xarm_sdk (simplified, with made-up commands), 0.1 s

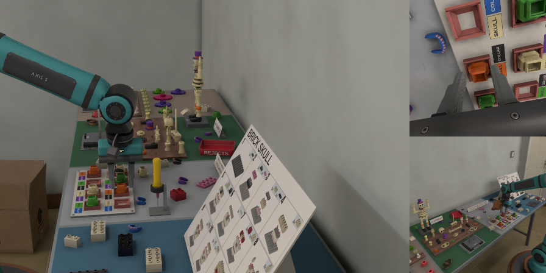R 478 5 39, -2 12 -99, -100 -9 0, 37. Base. Camera 591 -1406 641, 7 94 -32, 100 -7 0
arm.set_servo_cartesian([477.8, 4.7, 38.6, 179.7, 7.1, -84.7])
arm.set_gripper_position(287)
base.move(0.0, 0.0, 0.0)

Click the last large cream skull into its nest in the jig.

arm.set_servo_cartesian([482.9, 6.3, 76.2, 179.0, 6.5, -89.5])
base.move(-0.1, -0.2, 0.0)
